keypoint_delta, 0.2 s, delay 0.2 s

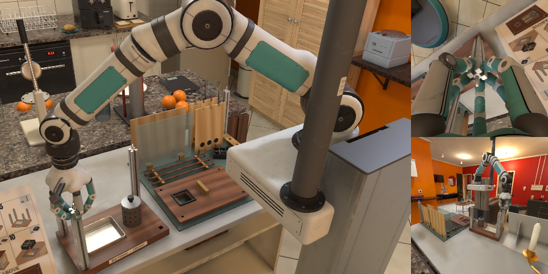R -312 693 727, 0 100 -3, -62 2 79, 21, tips 0 -23 147, 18 -5 147, 8 14 146, -9 14 145, -19 -6 146. Base. Camera 935, 2 53 85, 100 -5 0

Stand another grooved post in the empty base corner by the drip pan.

R500501500506501492496501506t500496500i503498500m505503500r496503500l496498500
